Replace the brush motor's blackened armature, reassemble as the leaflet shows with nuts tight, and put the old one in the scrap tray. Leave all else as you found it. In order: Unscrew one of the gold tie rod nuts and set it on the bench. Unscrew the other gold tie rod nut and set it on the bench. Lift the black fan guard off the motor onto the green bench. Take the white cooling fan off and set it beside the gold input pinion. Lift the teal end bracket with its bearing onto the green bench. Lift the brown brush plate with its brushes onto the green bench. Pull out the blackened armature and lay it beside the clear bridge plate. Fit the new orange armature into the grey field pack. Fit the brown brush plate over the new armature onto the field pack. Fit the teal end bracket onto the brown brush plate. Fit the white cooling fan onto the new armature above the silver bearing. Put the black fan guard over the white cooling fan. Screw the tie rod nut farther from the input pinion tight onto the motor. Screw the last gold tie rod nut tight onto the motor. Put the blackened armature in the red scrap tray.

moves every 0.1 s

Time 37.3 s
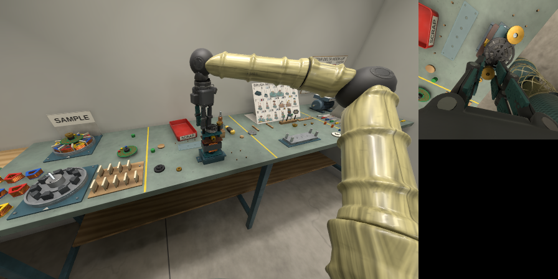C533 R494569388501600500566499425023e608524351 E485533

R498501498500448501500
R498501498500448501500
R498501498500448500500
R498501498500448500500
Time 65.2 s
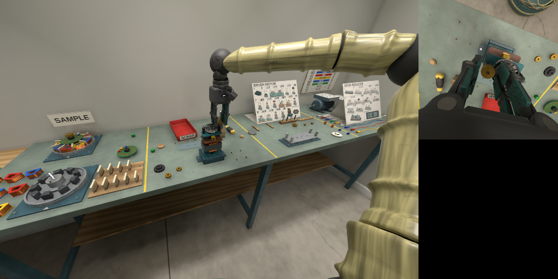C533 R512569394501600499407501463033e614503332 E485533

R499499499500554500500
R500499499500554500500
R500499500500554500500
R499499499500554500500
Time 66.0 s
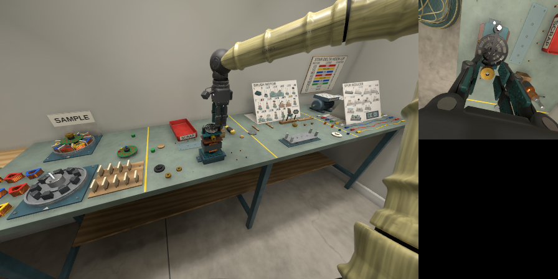C533 R512569394500600500483501598033e600482318 E485533

R500499499500524500500
hold
hold
hold
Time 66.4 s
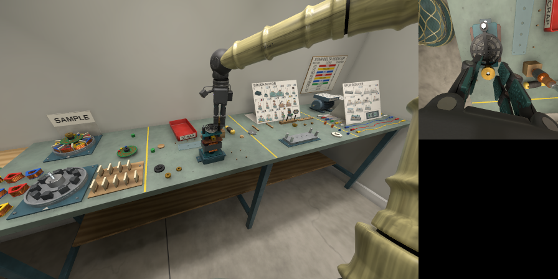C533 R512569394500600499504501600033e597479316 E485533

R499499499500477500467
R499499500500454500500
R501501501500446500500
R500501500500446499500
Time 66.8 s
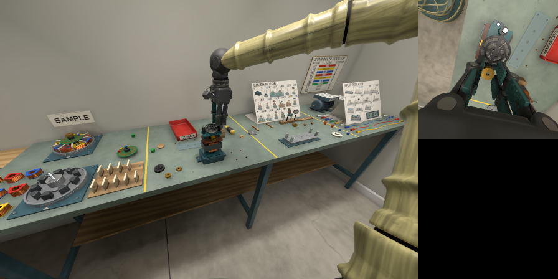C533 R512569394500600499451501587024e604486321 E485533

R500501501500446499500
R500501501500445500500
R499501501500445501500
R499501501500446501500
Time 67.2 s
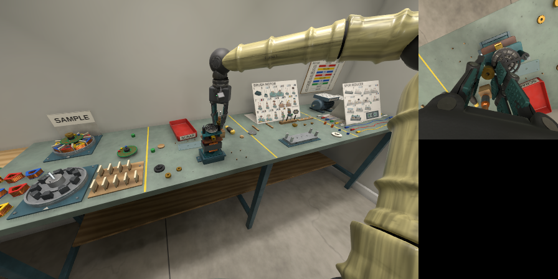C533 R512568394501600499402502522024e611497328 E485533

R499501501500446501500e513526516
R498501501500445500500
R498501501500445501500
R498501501500446501500
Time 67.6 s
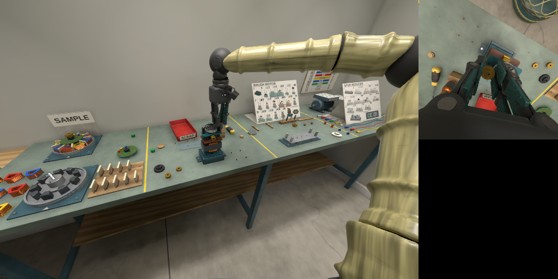C533 R512568394501600500418501443023e615506334 E485533

R498501501500447500500
R497501501500447500500
R497501500499448500500
R497501500500448500500
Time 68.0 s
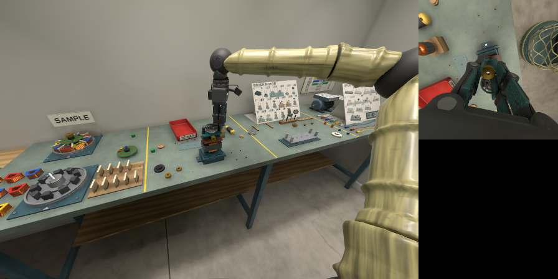C533 R512568394502600500484500401023e618514338 E485533

R497501500500448501500
R497501500499448501500
R497501500500448500500e503518510
R497501500500448500500
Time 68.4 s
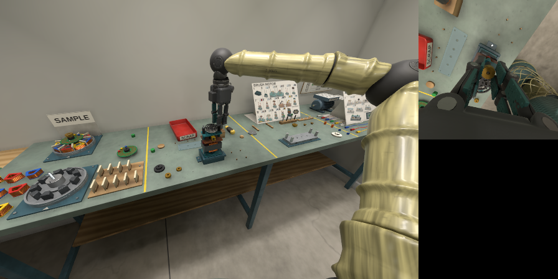C533 R512568394501600500551499414023e619521342 E485533

R497501500499447500500
R498501500499448501500
R498501500500448501500
R498501500500448500500
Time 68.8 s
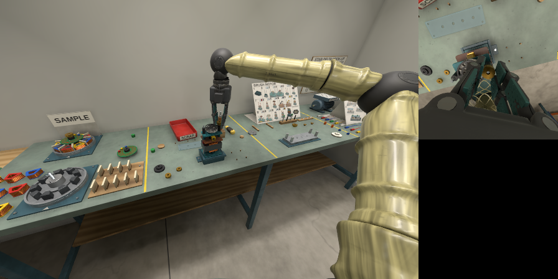C533 R512568394501600500599499487023e620527345 E485533

R498501500500448500500
R497501500500448500500
R498501500500457500500
R498501500500477500500
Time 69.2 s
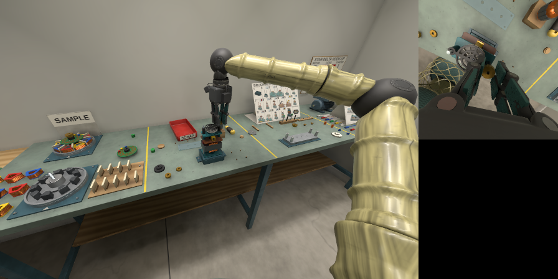C533 R512568394501600500582499557022e620531347 E485533

R498501500500493500500
hold
hold
R499500500
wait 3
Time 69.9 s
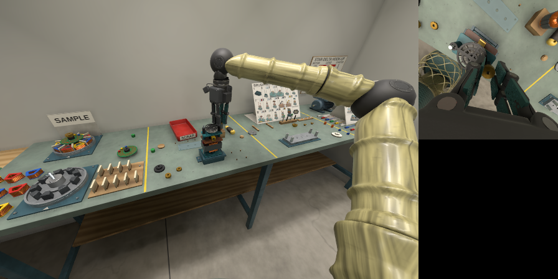C533 R512568394501600500578499562022e620531347 E485533

R498500500500521500511
R498501500500542500500
R498501500500550500500
R499500499500551500500
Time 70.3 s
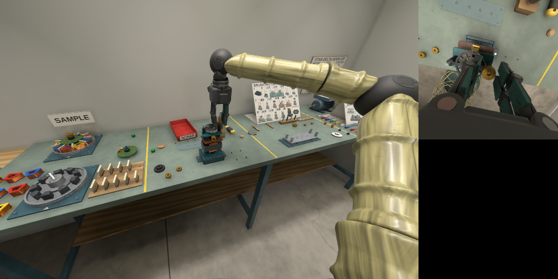C533 R512569395501600500597499526034e620528346 E485533

R500499499500552500500
R500499500501552500500
R500500500501552500500e500490494
R500499499500552500500
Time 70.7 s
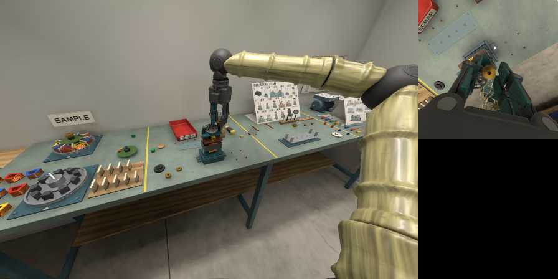C533 R512569394501600500581499441034e619522343 E485533

R500500500500552500500
R499499500500552500500
R499499499500551501500
R500499500501551500500
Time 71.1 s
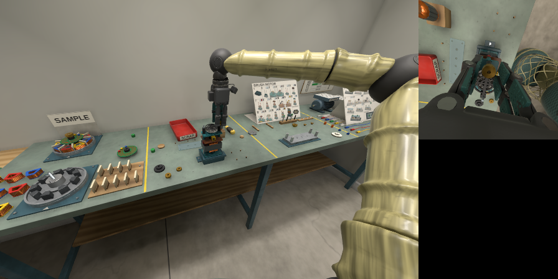C533 R512569394501600499514499401034e618516340 E485533

R500500500501552500500
R499500499500552500500
R499499499500552500500
R499499499500552500500
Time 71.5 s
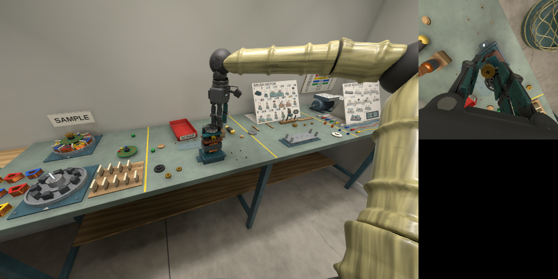C533 R512569394501600499439500421034e616508335 E485533

R500499500500553500500e495484491
R500499500500555500500
R499500500501554500500
R499500499501554500500
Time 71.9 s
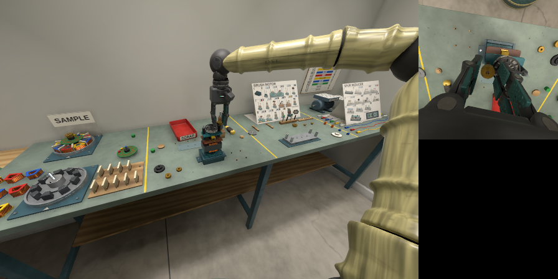C533 R512569394501600499400501491034e613500331 E485533

R499499499500554500500
R500499499500555500500
R500499500500554500500
R499499499500554500500
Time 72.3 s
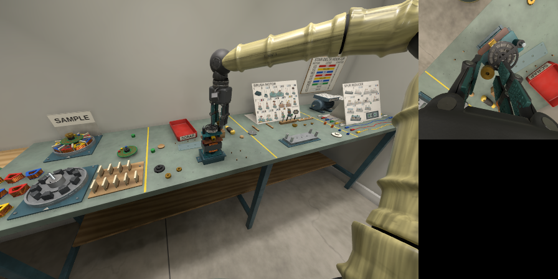C533 R512569394501600499427501568034e607490324 E485533

R499499499500554500500
R499500500501554500500
R499499500501547500500
R499499499500527500500
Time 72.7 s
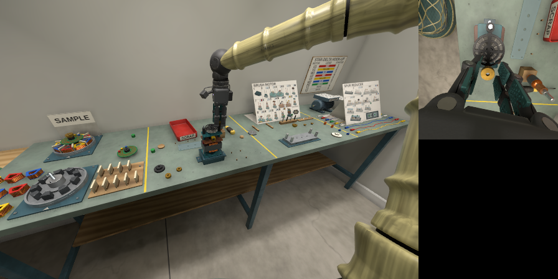C533 R512569394500600500497500600034e597479316 E485533

R500500500
hold
hold
R499499499500476500466
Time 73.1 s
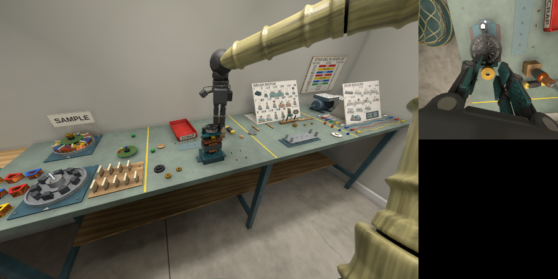C533 R512569394500600500504500600034e596478315 E485533

R500499499500453500500
R502501501500447500500
R500501500500446499500
R500501501500446499500
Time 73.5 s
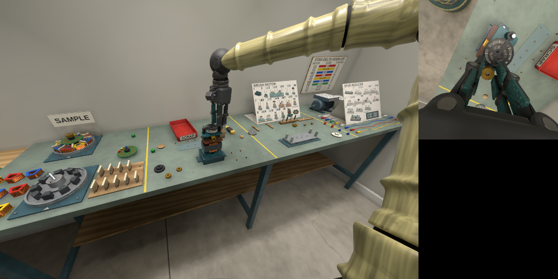C533 R512569394501600500434501575024e605488323 E485533

R500501502500446500500
R500501501500445500500e516528517
R500501501500445500500
R499501501500446501500
